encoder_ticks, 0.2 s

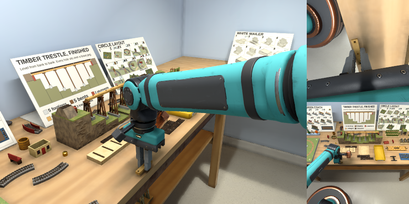R joints -33 -15 123 0 73 69, 418 231 22, 0 0 -100, 59 80 0, 13. Base. Camera -134 241 445, 92 -6 -38, -7 -100 -1
1674,1873,3443,2050,2874,2835,13,0,0,2048

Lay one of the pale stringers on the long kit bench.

1675,1875,3451,2049,2865,2835,9,0,0,2048
